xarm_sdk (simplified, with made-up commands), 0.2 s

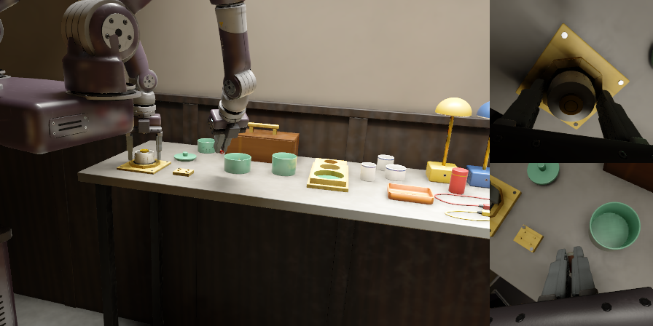R 487 -186 92, 34 42 -84, 79 -62 1, 9. L 447 53 37, 0 1 -100, 64 -77 -1, 72. Base. Camera -498 -764 379, 86 43 -28, 46 -89 4
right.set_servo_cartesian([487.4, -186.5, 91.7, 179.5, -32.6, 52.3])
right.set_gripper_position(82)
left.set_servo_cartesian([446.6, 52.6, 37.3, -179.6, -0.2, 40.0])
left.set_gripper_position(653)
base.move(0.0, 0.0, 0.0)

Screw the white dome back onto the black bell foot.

right.set_servo_cartesian([487.3, -186.6, 91.7, 179.5, -32.6, 52.3])
right.set_gripper_position(4)
left.set_servo_cartesian([446.9, 52.7, 37.6, -179.6, -0.1, 66.8])
base.move(0.0, 0.2, 0.0)
